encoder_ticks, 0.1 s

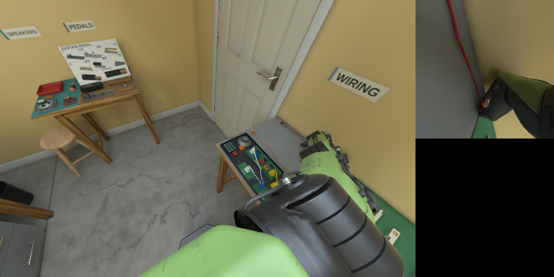R joints 13 57 16 -65 45, 80 -780 12, -75 6 -66, -8 -100 0, 4, tips 14 34 125, 15 63 126, 6 44 74, -10 40 66. Torso joints 723. Base. Head -29 52. Camera 116 -36 670, 55 -30 -78, -48 -88 0
2199,2693,2232,1307,2558,4,14,34,125,15,63,126,6,44,74,-10,40,66,723,0,0,2048,1722,2634

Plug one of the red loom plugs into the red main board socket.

2200,2692,2230,1308,2558,0,16,43,122,17,51,122,6,44,73,-10,40,65,723,0,0,2048,1723,2634
